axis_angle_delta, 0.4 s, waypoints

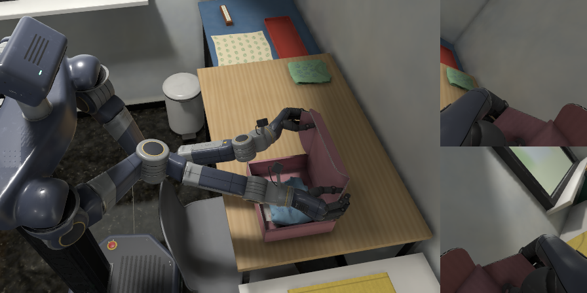R 783 -88 1091, 93 36 -11, 37 -92 12, 10, tips 15 35 124, 20 60 125, 4 60 125, -12 61 122, -27 63 109. L 745 184 1091, 99 -9 -10, -10 -99 -12, 12, tips 15 -34 124, 20 -61 126, 4 -61 126, -13 -61 121, -28 -63 109. Base. Camera 445 -641 1996, 1 63 -78, 100 -3 -1

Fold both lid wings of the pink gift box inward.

right position: 0.1 0.1 -0.1; rotation: 0.87 0.17 0.47 0.5; gripper: 6.1; thumb: 0.0 -3.0 0.0; index: 0.0 3.1 -0.2; middle: 0.0 2.6 0.0; ring: 0.0 2.1 0.0; little: 0.0 2.2 0.0
left position: 0.1 -0.1 -0.1; rotation: -0.65 -0.33 -0.68 0.4; gripper: 5.9; thumb: 0.1 3.0 -0.1; index: 0.0 -2.9 -0.1; middle: 0.0 -2.3 0.0; ring: 0.0 -2.6 0.0; little: 0.1 -2.8 -0.1
base: 0.0 0.0 0.0
